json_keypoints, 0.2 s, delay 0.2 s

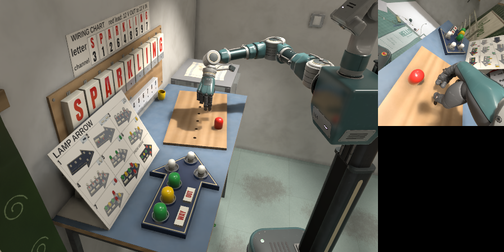R 447 -347 105, 1 0 -100, 26 96 0, 17, tips 15 31 125, 24 63 125, 6 63 125, -10 40 66, -22 39 60. Base. Camera 631 800 758, -7 -83 -55, -100 6 3
{"arm": {"points": [446.1, -346.7, 225.2, 442.2, -364.5, 105.1, 451.9, -328.7, 105.2], "thumb": [14.8, 30.9, 124.6], "index": [23.7, 62.8, 125.3], "middle": [6.3, 63.0, 125.0], "ring": [-9.7, 40.0, 66.2], "little": [-21.7, 38.9, 59.9]}, "base": [0.0, 0.0, 0.000]}

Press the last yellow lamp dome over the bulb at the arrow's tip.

{"arm": {"points": [446.8, -344.3, 225.5, 442.7, -362.3, 105.5, 452.4, -326.7, 105.5], "thumb": [14.5, 30.8, 124.2], "index": [23.3, 63.0, 125.4], "middle": [6.3, 63.2, 125.0], "ring": [-9.7, 40.0, 66.3], "little": [-21.5, 38.9, 60.0]}, "base": [-2.3, -11.3, -0.042]}
